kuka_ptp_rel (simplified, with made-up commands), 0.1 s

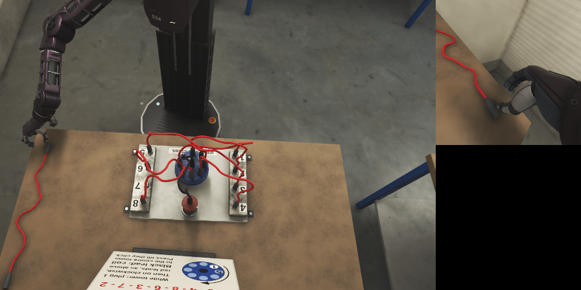R joints 51 44 -72 62 24 -48 98, 613 -356 878, 24 11 -96, 64 -76 7, 34, tips 13 16 105, 20 62 105, 5 63 105, -8 33 55, -18 33 50. Torso joints 781. Base. Camera 981 387 2069, -44 -6 -90, -29 95 8

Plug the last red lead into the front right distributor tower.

PTP_REL {A1 -0.22, A2 0.42, A3 0.05, A4 0.70, A5 -0.15, A6 -0.19, A7 0.26}
GRIP(33.7)
